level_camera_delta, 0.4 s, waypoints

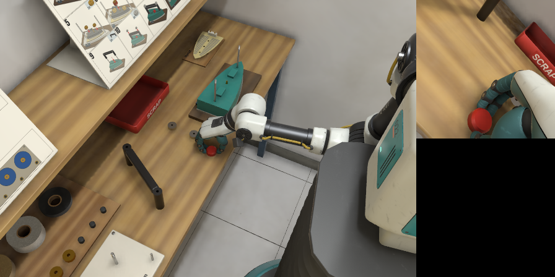R 20 1021 744, 0 100 0, -98 0 20, 28, tips 15 25 124, 23 68 125, 5 67 125, -10 43 56, -22 42 51. Base. Camera 1035, 1 79 61, 100 -1 0

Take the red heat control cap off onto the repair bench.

R500501500500500500568t501452494i499546495m500540500r500498507l501498507 B500500500
